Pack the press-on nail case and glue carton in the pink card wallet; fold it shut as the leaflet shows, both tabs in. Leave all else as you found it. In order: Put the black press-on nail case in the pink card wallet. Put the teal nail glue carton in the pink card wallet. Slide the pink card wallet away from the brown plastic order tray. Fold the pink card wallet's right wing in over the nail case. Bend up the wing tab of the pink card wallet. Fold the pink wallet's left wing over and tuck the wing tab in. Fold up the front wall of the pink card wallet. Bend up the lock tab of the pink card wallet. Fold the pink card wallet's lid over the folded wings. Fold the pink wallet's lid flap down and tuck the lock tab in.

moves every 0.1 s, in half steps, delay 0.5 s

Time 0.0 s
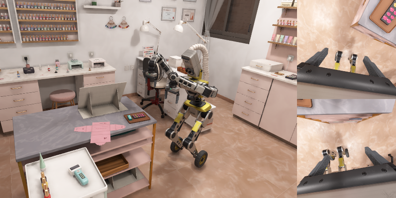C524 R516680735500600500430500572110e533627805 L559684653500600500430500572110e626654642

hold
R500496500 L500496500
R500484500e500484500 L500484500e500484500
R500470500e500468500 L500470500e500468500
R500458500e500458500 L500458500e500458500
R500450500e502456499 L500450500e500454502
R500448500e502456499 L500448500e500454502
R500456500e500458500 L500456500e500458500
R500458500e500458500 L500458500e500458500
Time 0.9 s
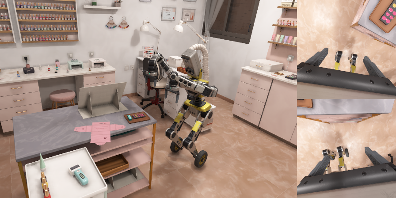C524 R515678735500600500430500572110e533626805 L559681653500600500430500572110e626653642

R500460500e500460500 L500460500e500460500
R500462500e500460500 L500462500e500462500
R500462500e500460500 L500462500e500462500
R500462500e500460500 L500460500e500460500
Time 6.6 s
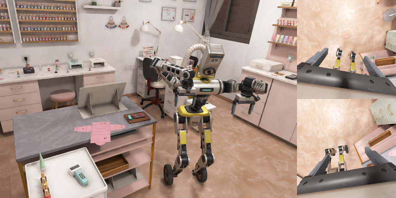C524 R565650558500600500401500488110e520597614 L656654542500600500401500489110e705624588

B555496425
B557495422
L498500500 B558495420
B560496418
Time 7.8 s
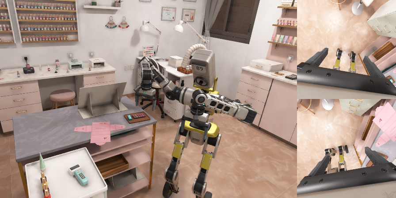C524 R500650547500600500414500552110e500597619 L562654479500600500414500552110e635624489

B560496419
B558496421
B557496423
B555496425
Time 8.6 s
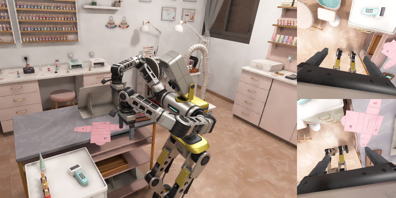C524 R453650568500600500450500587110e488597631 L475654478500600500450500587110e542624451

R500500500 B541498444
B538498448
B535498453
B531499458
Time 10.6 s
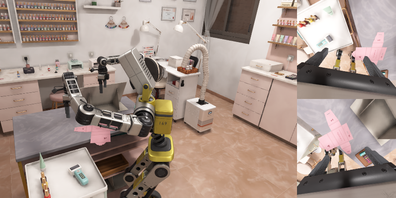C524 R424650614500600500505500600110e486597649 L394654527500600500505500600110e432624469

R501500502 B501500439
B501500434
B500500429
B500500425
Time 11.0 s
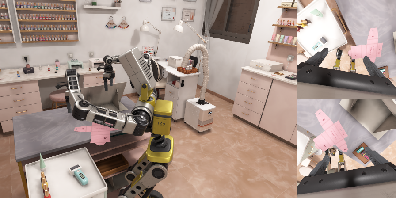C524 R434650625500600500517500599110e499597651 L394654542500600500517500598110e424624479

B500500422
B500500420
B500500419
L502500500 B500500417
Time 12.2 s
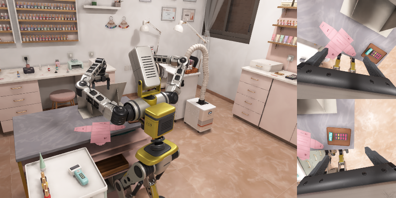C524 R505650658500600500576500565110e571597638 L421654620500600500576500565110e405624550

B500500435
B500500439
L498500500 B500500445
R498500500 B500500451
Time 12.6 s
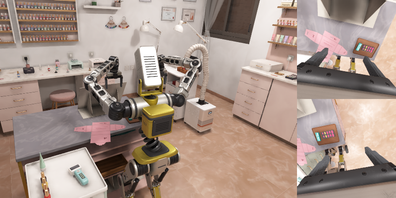C524 R533650657500600500589500545110e593597621 L443654640500600500589500545110e411624577

B500500457
B500500464
B500500471
L498500500 B500500477
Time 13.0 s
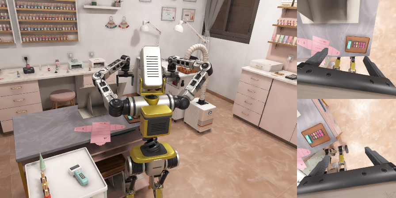C524 R555650651500600500596500527110e607597604 L463654652500600500596500527110e420624597

B500500484
R498500501 L498500500 B500500492
hold
hold
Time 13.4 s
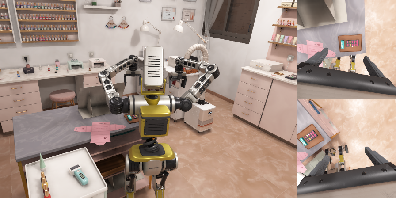C524 R569650645500600500599500514110e615597589 L478654658500600500599500514110e429624611

hold
hold
L504516499500484500500e497498497
L509536496500468500494e493492494
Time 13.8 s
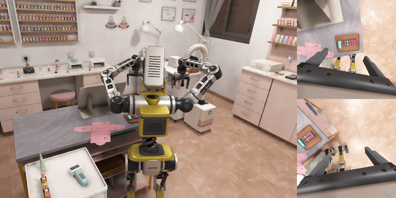C524 R572650643500600500599500511110e617597586 L481654659500600500599500511110e431624613

L512550495500454500500e492488492
L514558495500444500500e493496496
L516562496500438500500
L514562495500436500493
L514562495500434500500
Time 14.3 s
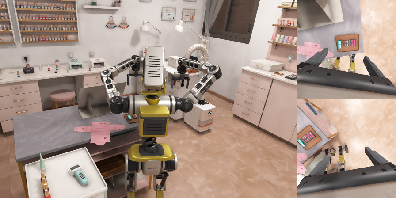C524 R572650643500600500599500511110e616597587 L481655659500600500599500516110e431624613

L514558493500434498500
L514558493500436498500
L514558495500436500492
L516558496500436500500
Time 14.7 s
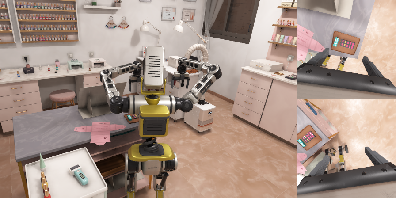C524 R572650643500600500599500511110e617597587 L484667658499600500585500553104e429623612

L516558496500436500500e507512506
L514560493500436500500
L514560493500436500491
L514562495500436500500
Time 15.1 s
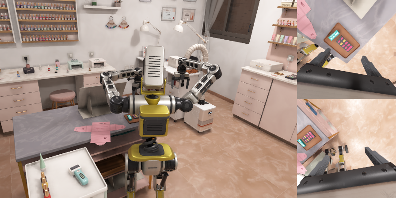C524 R572650643500600500599500511110e617597587 L487680656500600500550500587097e429628614

L514560495500440500500
L512548495502454500500
L509534496500470500500
L504516499500484498500
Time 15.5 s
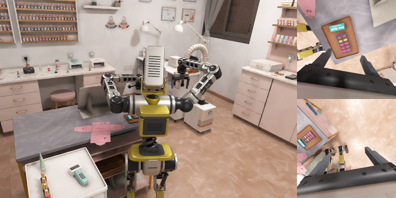C524 R572650643500600500599500511110e617597587 L490694655500600500503500600089e431632615

hold
L500500500500500500500
hold
hold
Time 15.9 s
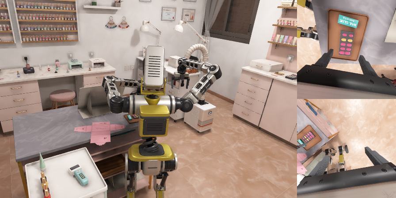C524 R572650643500600500599500511110e617597587 L493706654499600500461500592080e433636617

hold
hold
L493512496
L486524490
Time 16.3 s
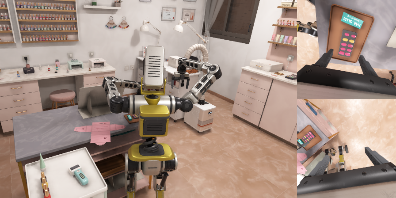C524 R572650643500600500599500511110e617597587 L494708654500600500455500589080e433638618

L484536490
L485542492
L491542494
L496536499
L500532500
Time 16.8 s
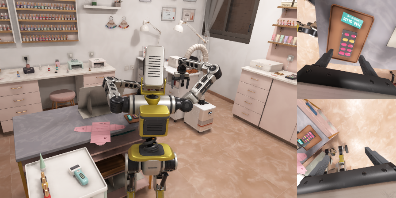C524 R572650643500600500599500511110e617597587 L493709653500600500455500589080e433638617

L500528500
L500520500
L500512500
L500506500
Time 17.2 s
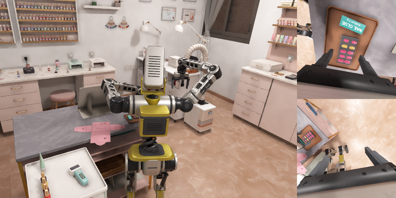C524 R572650643500600500599500511110e617597587 L490718652500600500455500589080e431642617

hold
hold
L500500500500500500469
hold
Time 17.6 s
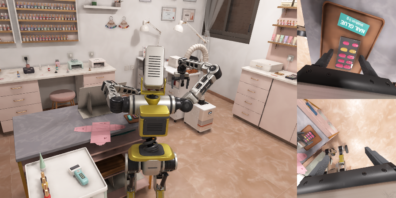C524 R572650643500600500599500511110e617597587 L490724652500600500455500589080e431645617

hold
hold
hold
hold
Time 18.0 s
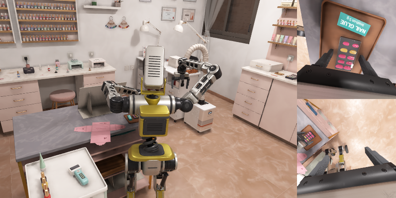C524 R572650643500600500599500511110e617597587 L490724652500600500455500589080e431646617

L500482500
L498462500
L488446491500502500500e482462489
L473440477500504500500
L448456460500506500500
L427482445500508500500
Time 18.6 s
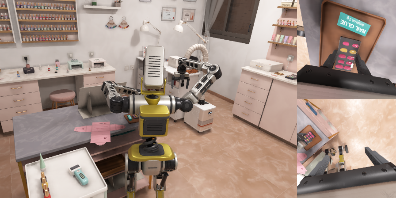C524 R572650643500600500599500511110e617597587 L490724652500600500455500589055e431646617

L416498438498508500500
L417502436498508501500
L419502437500510502500
L418502439500510502500
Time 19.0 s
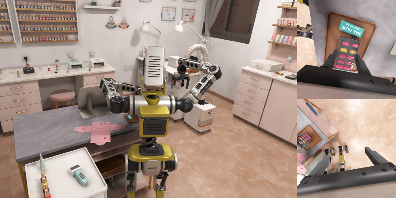C524 R572651643500600500599500511110e616597587 L487714649500600500456500590055e427639615

L416502438498508500500e432502415
L417502436498508500500
L419502437500510502500
L418502439500510502500
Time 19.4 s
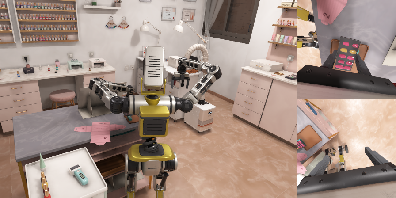C524 R572650643500600500599500511110e616597587 L470712637500600500462500593055e409637603

L416502438498508500500
L417502436498508500500
L418502439500510502500
L420504441500510502500
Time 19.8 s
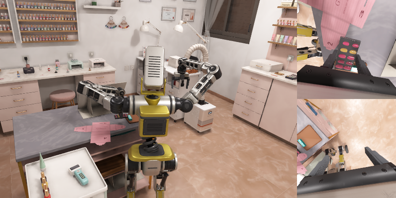C524 R572650643500600500599500511110e616597587 L452712623500600500469500595055e394638585

L429512447500508502500
L443522457500506502500
L465528475
L486526490
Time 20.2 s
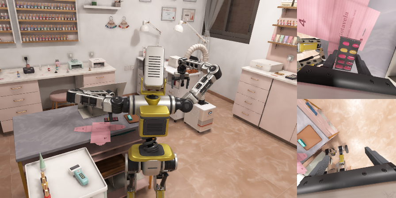C524 R572650643500600500599500511110e616597587 L434712609501600500475500597055e384644558

L497516497
L500506500
hold
hold
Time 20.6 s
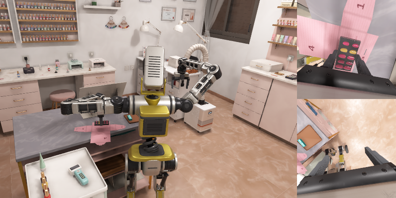C524 R572650643500600500599500511110e616597587 L418716597500600500482500598055e385652533

hold
hold
hold
L509506504
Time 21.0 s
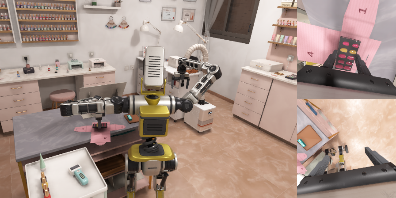C524 R572650643500600500599500511110e616597587 L417719597499600500482500598055e385652533

L517516506
L514524503
L504526501
L500522500
L500514500
L500506500
hold
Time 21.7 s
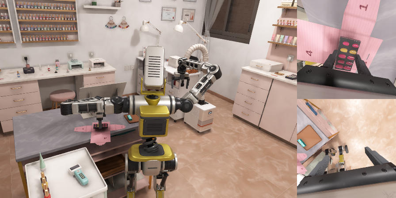C524 R572650643500600500599500511110e616597587 L419721597499600500482500598055e385652536

hold
L500500500500500500519
hold
hold
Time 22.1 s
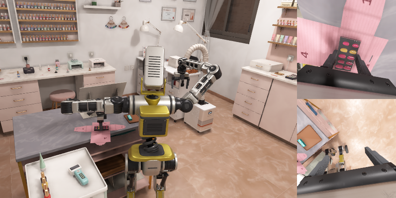C524 R572650643500600500599500511110e616597587 L420725598499600500482500598055e384651538

hold
L500488500
L500466500
L508444508
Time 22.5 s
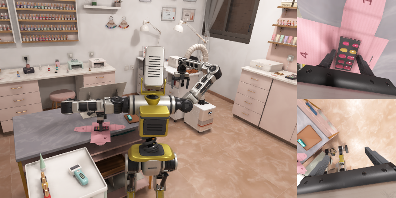C524 R572650643500600500599500511110e616597587 L420725597500600500482500598074e384651538

L524430520500498500500
L546440540498496500505
L568466558498494500500
L580486569500494500500
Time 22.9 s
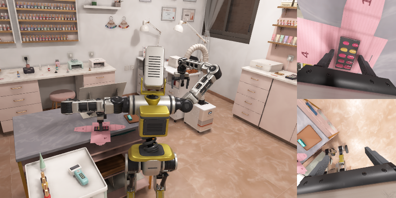C524 R572650643500600500599500511110e616597587 L420723597500600500482500598074e385651537

L583494572500494500500e520458635
L583494572500494498506
L583494574500492498500
L583496572500492498507
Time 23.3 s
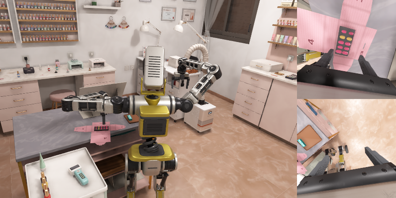C524 R572650643500600500599500511110e616597587 L427711604500600500480500598079e384649543

L583494572502494500500
L580494567502496500500e566486591
L571494561500496498500e562490573
L556496549500496498500e549492551
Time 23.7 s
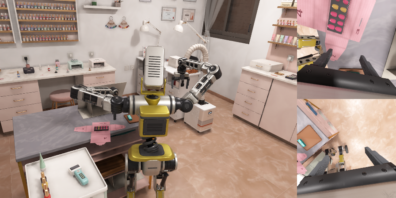C524 R572650643500600500599500511110e616597587 L445709619500600499475500597085e388641573

L539498534502496500500
L522498520
L508498508
hold
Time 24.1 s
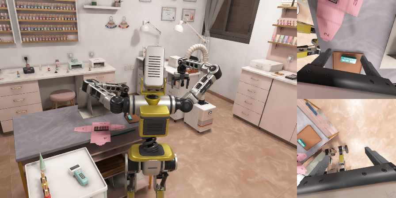C524 R572650643500600500599500511110e616597587 L463708634499600499471500596092e402637595

hold
hold
hold
hold
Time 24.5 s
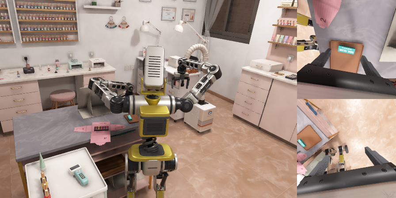C524 R572650643500600500599500511110e616597587 L470707641499600500468500595092e411636604

hold
L503514503
L507528504
L509538504
L507542504500498500500
L503542503
L502536500
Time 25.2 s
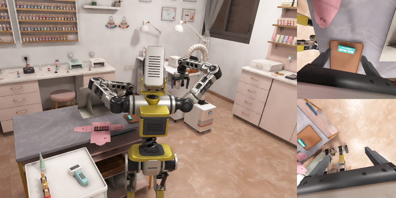C524 R572650643500600500599500511110e616597587 L470707641499600500468500595092e411636604

L500530500
L500528500
L500520500
L500512500
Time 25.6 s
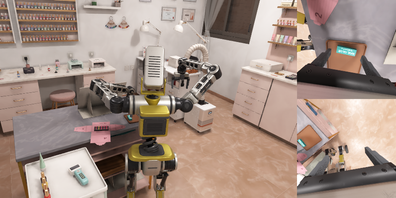C524 R572650643500600500599500511110e616597587 L472716642499600500468500595092e413640606

L500506500
L500502500
hold
L500500500500500498472
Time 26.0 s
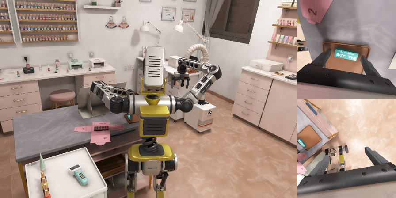C524 R572650643500600500599500511110e616597587 L472722642499600500468500595092e413643607

hold
L500500500500500500500
hold
hold
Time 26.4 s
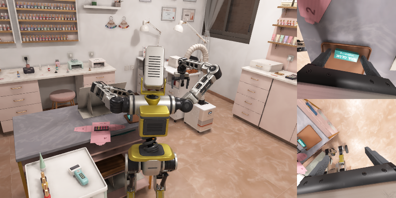C524 R572650643500600500599500511110e616597587 L472724642499600500468500595092e414644608

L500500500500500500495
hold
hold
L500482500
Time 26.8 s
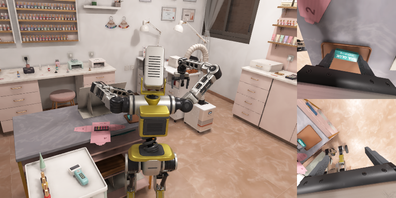C524 R572650643500600500599500511110e616597587 L472724642500600500468500595068e413644607

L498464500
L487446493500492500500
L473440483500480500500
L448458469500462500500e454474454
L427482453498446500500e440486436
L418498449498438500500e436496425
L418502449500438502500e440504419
